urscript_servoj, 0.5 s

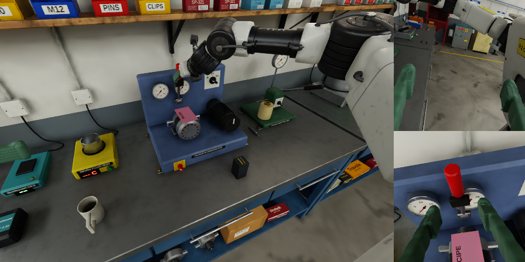R joints 122 34 -105 81 -44 -28 -50, 843 -281 298, 85 0 -53, 0 -100 0, 55. L joints 54 53 -10 125 -56 45 -100, 377 158 390, -17 -98 -9, -98 16 8, 124. Torso joints 549. Camera 141 -35 589, 72 -31 -62, -40 -92 0
servoj([2.1219, 0.5931, -1.8263, 1.4100, -0.7729, -0.4841, -0.8772]) # right
rq_move(143) # right
servoj([0.9369, 0.9326, -0.1824, 2.1744, -0.9774, 0.7932, -1.7505]) # left
rq_move(0) # left
set_torso([0.549])

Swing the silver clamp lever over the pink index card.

servoj([2.1188, 0.5905, -1.8274, 1.3925, -0.7309, -0.4961, -0.9036]) # right
